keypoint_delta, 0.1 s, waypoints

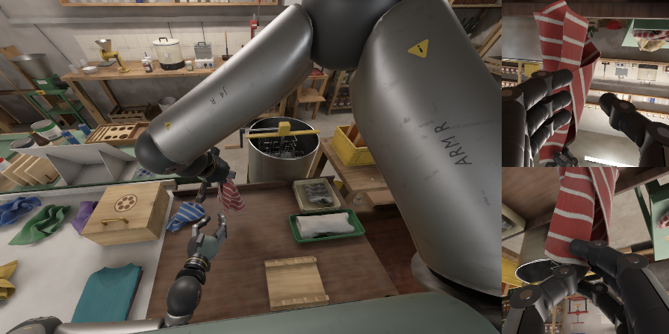R -89 426 370, 16 83 54, -96 1 27, 0, tips 0 -7 145, 23 -5 144, 0 10 150, -23 -6 144. L -132 565 271, 10 32 94, -100 1 10, 27, tips 0 23 145, 23 -21 147, 0 -21 147, -23 -21 147. Base. Camera 780, 0 73 69, 100 0 0

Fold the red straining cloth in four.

R501500499503500500495500502t500511495i500501500m500485494r500501500 L500500499501500501501500501t500500500i500500500m500499500r500499500 B500500500
